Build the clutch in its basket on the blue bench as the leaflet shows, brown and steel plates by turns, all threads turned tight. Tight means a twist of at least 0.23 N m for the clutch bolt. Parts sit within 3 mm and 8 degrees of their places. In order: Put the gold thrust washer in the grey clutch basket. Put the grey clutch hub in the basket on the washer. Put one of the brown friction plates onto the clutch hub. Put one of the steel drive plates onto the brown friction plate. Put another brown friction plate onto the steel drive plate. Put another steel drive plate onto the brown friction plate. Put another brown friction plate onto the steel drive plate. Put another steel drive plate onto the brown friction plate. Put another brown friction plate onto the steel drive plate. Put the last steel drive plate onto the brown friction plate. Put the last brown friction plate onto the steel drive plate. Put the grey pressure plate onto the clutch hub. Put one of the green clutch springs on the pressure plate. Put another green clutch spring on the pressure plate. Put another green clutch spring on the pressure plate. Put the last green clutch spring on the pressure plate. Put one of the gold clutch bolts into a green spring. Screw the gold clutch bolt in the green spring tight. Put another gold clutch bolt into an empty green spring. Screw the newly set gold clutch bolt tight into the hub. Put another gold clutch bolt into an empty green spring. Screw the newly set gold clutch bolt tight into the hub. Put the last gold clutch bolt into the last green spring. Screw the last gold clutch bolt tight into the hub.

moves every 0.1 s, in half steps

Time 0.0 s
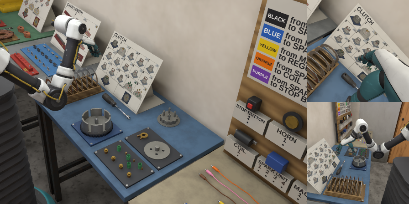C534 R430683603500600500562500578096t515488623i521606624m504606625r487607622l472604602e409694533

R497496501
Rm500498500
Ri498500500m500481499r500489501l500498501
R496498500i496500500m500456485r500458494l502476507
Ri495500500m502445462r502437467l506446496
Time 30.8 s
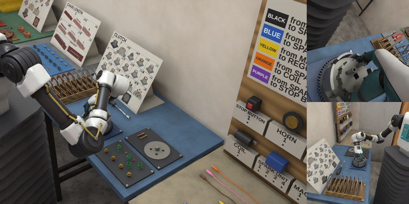C534 R452729549501600505406499533079t516502626i524596626m506596626r490543556l478542551e454694467

R497506501
R497502501
hold
hold
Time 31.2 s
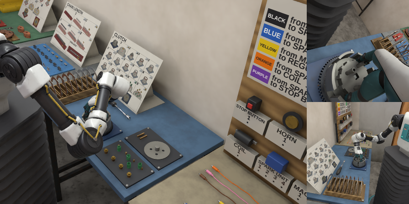C534 R452730549501600506406499533079t516502626i524596627m506596626r490543556l478542551e453695467

hold
R496498502t500512501i498494501m501495500
Rt500501500i499500500m500501500
Rt500498500i500502500m500503500
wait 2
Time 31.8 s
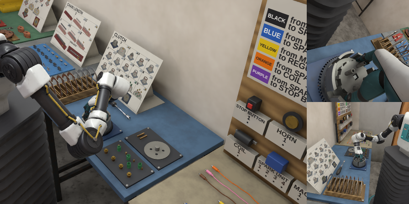C534 R452730549501600506406499533083t516500626i525599627m506596626r490543556l478542551e453695467

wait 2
Ri499500500
R496488502m500504499
R496472502
R499452502t500499500m500504499r500500501
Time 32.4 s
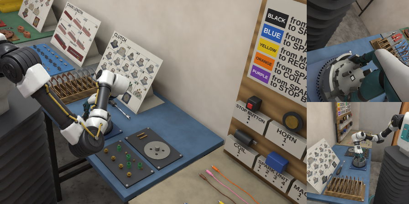C534 R452727549501600506406499533085t516499626i524599626m506599625r490543556l478542551e455694467

R500438500t500497500i500499500m500502500r500500503l500498502
R500438500t500495499i500501499r500499504l501497503
R497446501t500496499i500502499m501501500r500497504l500498505
R497462501t500496499i500503499r500498504
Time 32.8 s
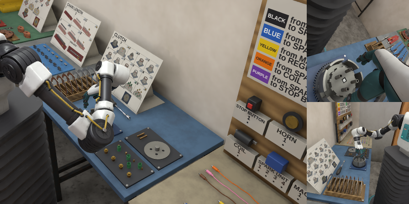C534 R452715549501600505406500533091t515495625i524600626m506601625r490540561l478539555e463685465

Rr500498504l500500503
Rr500500502
Rr500500502l501500502
Rr500500502
Rr500500502l500500502
hold
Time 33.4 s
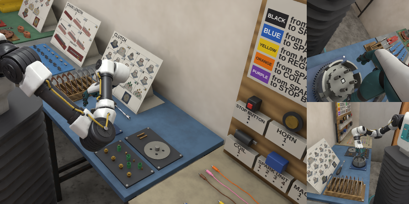C534 R452714549501600505406499533094t515492624i524601626m506601625r490540565l479539559e465683465

R500498504l500500501
R500500504
hold
hold
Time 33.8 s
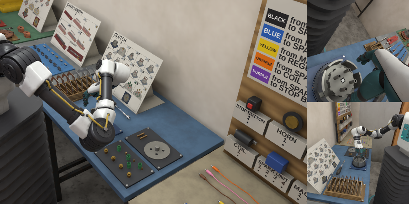C534 R452714549501600505406499533094t515493624i524601626m506601625r490540566l478539559e464684466

hold
Rm500499500
Rt500499500i498502500m499485499
Rt500497499i495504499m498458484
Rt500496499i493504499m499447461
Ri494502499m501463455
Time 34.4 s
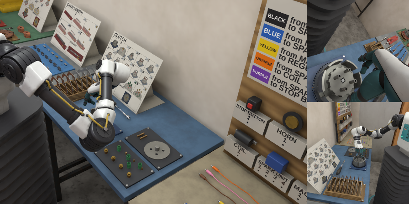C534 R452714549501600505406499533077t515490624i519605624m505558607r490540566l478539559e464684466

Rm501485467
Rm501497486
Rt500499500
Rm500500499
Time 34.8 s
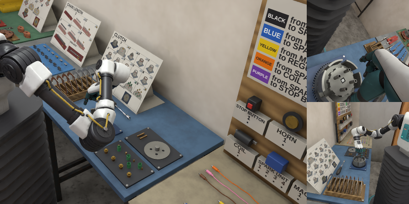C534 R452714549501600505406499533072t515488623i516605624m506543575r490540566l478539559e464684466

R500494504500504500500t500511501i500489501
R500490507500510504500t500513501
R505486515496520510500t500514501i500487500
R510484525493534515500i499487500
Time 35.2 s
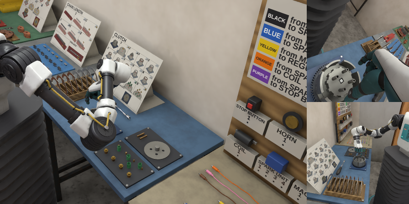C534 R453713550498600504409497540053t515500626i516593625m506544575r490540566l478539559e465682465

R513480532494542517500i499486500
R514478535494546520500t500503498i500487500
R514478535493546522500t500509499i500488500
R512478536493548522500t500511500i500488500
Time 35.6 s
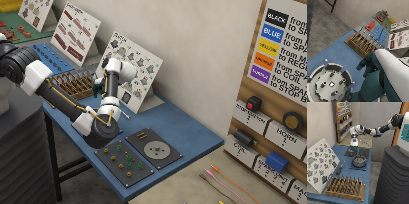C534 R455709557485599502427488568037t515508624i515576625m506543575r490540566l478539559e468679466

R512478536492548521500t500512500i500489500
R514478535492548521500t500511500i501488500
R514478535493548522500t500510500i500495500
R514480535494548520500t500510500i500495500
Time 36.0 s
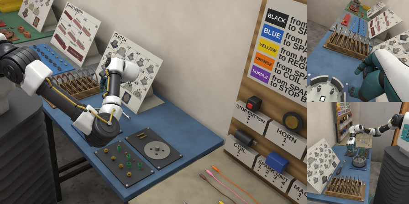C534 R458705564470595504458483589017t515522624i516563625m506543575r490540566l478539559e468678466

R514480535493548519500t500510500
R512478534492548521500t500501499i500497499
R512478534493546522500t501509497i502488496m500500498r500501499l501500499
R512478534493546522500t500504500i500499500m500500499r500501500l501500500
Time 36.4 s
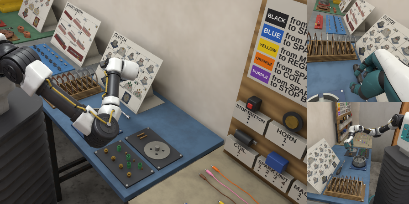C534 R461700572458590511493485599006t516530623i516557624m506543574r490540566l479539559e467680467

R512480534492548521500t499501501i499503501r500500501
R512480534492548521500t499500501i499506502m500500501
R509478534493548519500t500504499i501496499r500500499
R508478531493546519500t502515495i503485495m500500497r500500497l500500498
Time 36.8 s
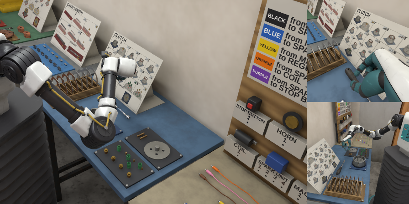C534 R464696579450584522529492595003t515533624i516558625m506544574r490540566l479539559e463686471

R507482526494538517500t500504499i500497499m500500499r500500499l499500500
R504488519497528512500t500507498i500495498m500500498r500500498l500500498
R502492511498516506500t499495502i498509502m500500502r500500502l500500501
Ri499508502
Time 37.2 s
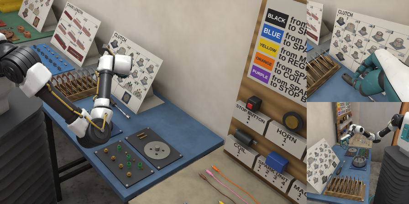C534 R465694583448580531549499587000t515539622i517553623m506544573r490540564l479539558e459692477

Ri499507502
R497498501500500500500
hold
B500502499
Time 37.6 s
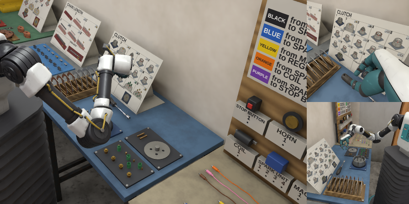C534 R465694583448580531550499587002t515534624i516560625m506544574r490540566l478539559e459692477

B499507497
B499515493
B498524490
B497532486
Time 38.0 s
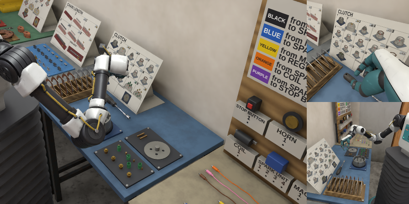C534 R461694583448580532552499586002t515534624i516560625m506544574r490540566l478539559e453692478

B497539483
B497545480
B496551477
B496557474
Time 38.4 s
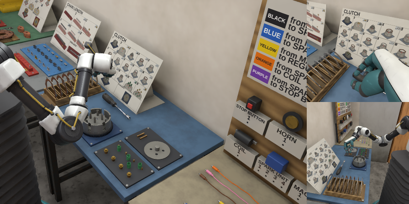C534 R446694584451580535557499582002t515534624i516560625m506544574r490540566l478539559e434692479

B496561473
B496563472
B496566471
B496567470
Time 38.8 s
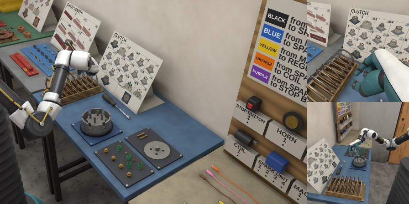C534 R428694587454580539564499577002t515534624i516560625m506544574r490540566l478539559e407692483

B495568470
R498498503 B495566471
B496564472
B496560473
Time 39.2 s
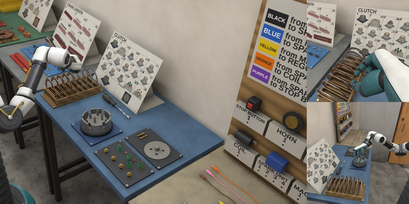C534 R408693592458580543570499571002t515534624i516560625m506544574r490540566l478539559e379692489

B496556475
B497552477
B497546479
B497539482
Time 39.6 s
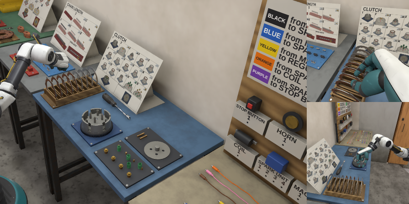C534 R395694596460580545575499567002t515534624i516560625m506544574r490540566l478539559e358692496

B497532486
B498525489
B498517493
B499508496
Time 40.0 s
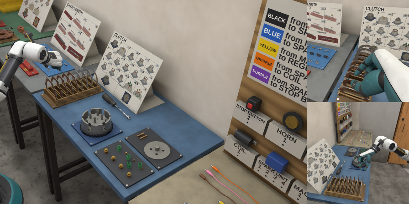C534 R389694599462580547576499564002t515534624i516560625m506544574r490540566l478539559e348691500

hold
hold
hold
hold
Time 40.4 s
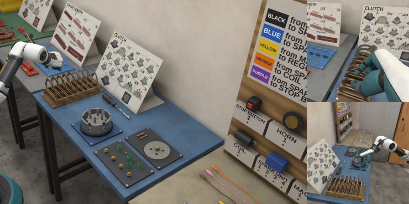C534 R390694598462580547577499564002t515534624i516560625m506544574r490540566l478539559e347692500

hold
hold
hold
hold
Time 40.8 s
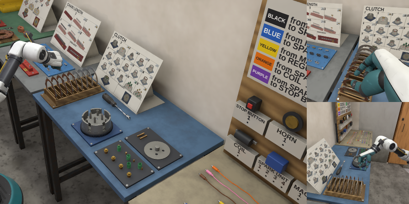C534 R389694599462580547576499564002t515534624i516560625m506544574r490540566l478539559e347692501

R502510497
R505526492
R511544486499502502500
R513558483
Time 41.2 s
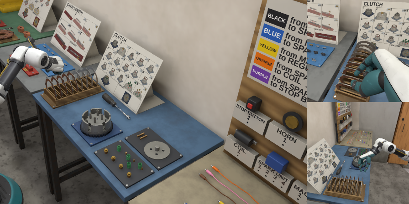C534 R391701596461580547577500564002t515534624i516560625m506544574r490540566l478539559e345692498

R512562484
R508556488
R504546493
R502532497
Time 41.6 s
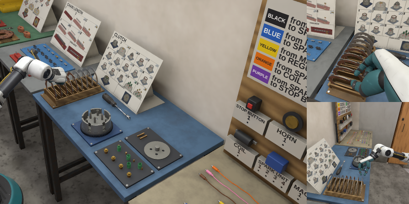C534 R393712594461579547577500564002t515534624i516560625m506544574r490540566l478539559e342694496

R501516498
R500504500
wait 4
R496496502
hold
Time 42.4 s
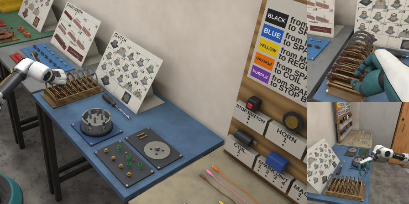C534 R393714593461580547577500564002t515534624i516560625m506544574r490540566l478539559e341695496

hold
hold
R493508507497500501500
R489518514
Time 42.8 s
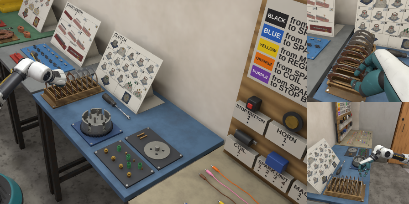C534 R392715594461580546577501564002t515534624i516560625m506544574r490540566l478539559e340695497

R487522517
R488520516
R492512509
R495504504
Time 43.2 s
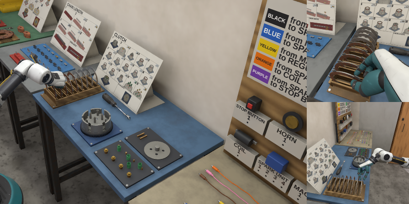C534 R391719596461580546577501564002t515534624i516560625m506544574r490540566l478539559e336700502

hold
Rt500504500i500496500
hold
Rt500504500i500496500
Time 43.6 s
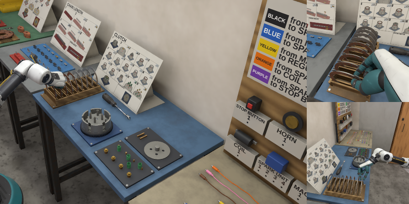C534 R391719596461580546577501564000t515538624i516556625m506544574r490540566l478539559e336700502

Rt500503500i500496500
Rt500503500i500496500
Rt500504500i501495500
Rt501503499i501496499
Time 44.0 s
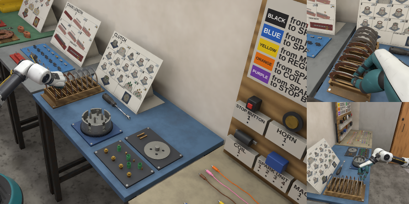C534 R391719596461580546577501564000t515539625i516554626m506544574r490540566l478539559e336700502

Rt501507497i502492496m500500497r500500497l500500498
Rt501509496i502491496l501500497
Ri501492496m500500497r500500497
Rt501510497i501491497m500500497r500500497l501501497
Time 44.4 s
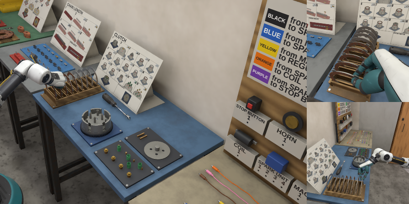C534 R391719596461580546577501564000t515540624i517553625m506544571r490540563l479539556e336700502

Rm500500497r500500497
Rm500500497r500500497l500500498
Ri501490496m500500497r500500497l500500498
hold
Rm500500497r500501498l500501498
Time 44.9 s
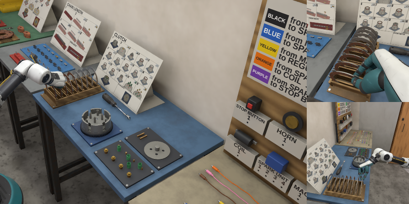C534 R391719596461580546577501564000t515540624i516553625m506544566r490540559l479540553e336700502

R500498500
Rm500500497r500501498
hold
Rm500501498r499501499l500501499
hold
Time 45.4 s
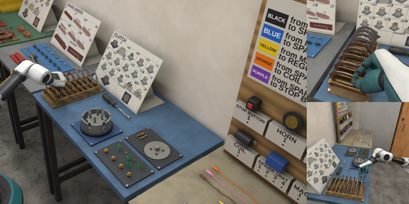C534 R391719596461580546577501564000t515540624i516553625m506545563r490541557l478541551e336700502

R497488501
R497472501i502491497r500502499
R496456502
R498444503
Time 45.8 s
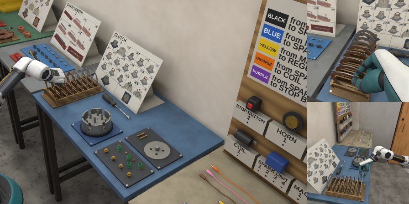C534 R391713596461580546577501564000t515540624i517554626m506545563r490543556l478542551e338698501

R499436502
R499432502
R501424503498498499500
R502406504496496500500
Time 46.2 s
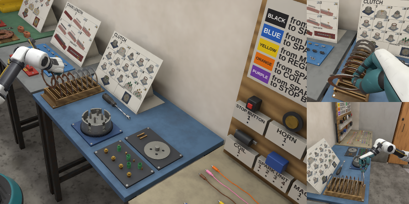C534 R391698596461581545577501564000t515540624i517554626m506545562r490543556l478542551e345693499

R518418505486492496500
R542454508471482493500
R560488514460474491500
R566502516454470490500
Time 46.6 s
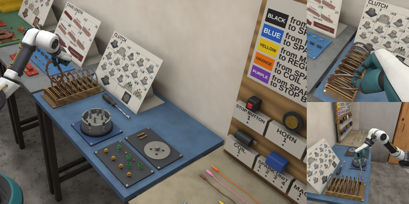C534 R401690597461590521568512573000t515541624i517554626m506545562r490543556l478542551e355690518

R564510512454466487500
R558514509455464488500
R553514503458460488500
R547514497461458487500
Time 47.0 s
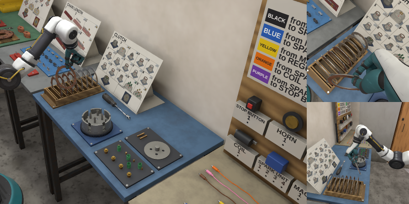C534 R414694597468593484548531582000t515541624i517554626m506545562r490543556l478542551e359682548

R544514495464456486500
R544516495464454486500
R539516491466454486500
R534516488468452487500
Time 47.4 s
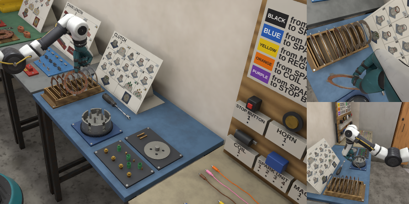C534 R424697594486587454524549584000t515541624i517554626m506545562r490543556l478542551e361671563

R530514483470450488500
R529514481471450489500
R526514478473450487500t503509497i501490496
R523514475473448487500
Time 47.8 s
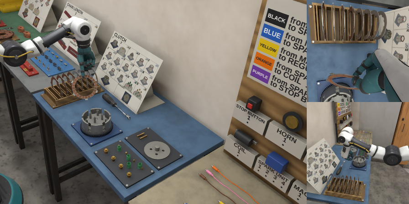C534 R431700589513576436499564577000t515540624i517553625m506545562r490543556l478542551e360665569

R520514472474448488500
R515512469476450489500
R510512466476450489500
R509512463476450489500
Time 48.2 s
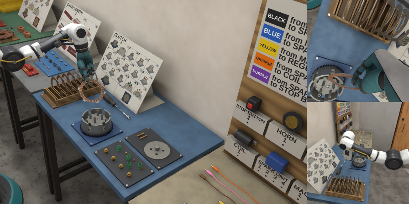C534 R436703583542562434479577559000t516540624i517553625m506545562r490543556l478542551e357671568

R507512459476450489500
R505510456477450488500
R502510452478450486500
R500510448477450483500
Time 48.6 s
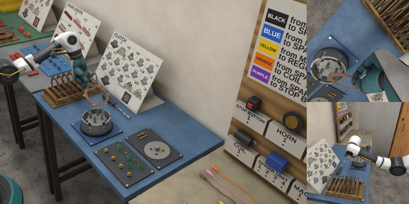C534 R439705574570547446469588536000t516540624i517553625m506545562r490543556l478542551e352684561

R497512446479450482500
R494512442479450482500
R493512436481450481500
R489510431484452476500
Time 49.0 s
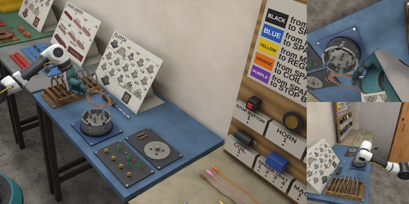C534 R439708562591530471473595512000t516540624i517553625m506545562r490543556l478542551e344698543

R485510427488452474500
R483510425491452473500
R485516438492458476500
R489528458494470484500
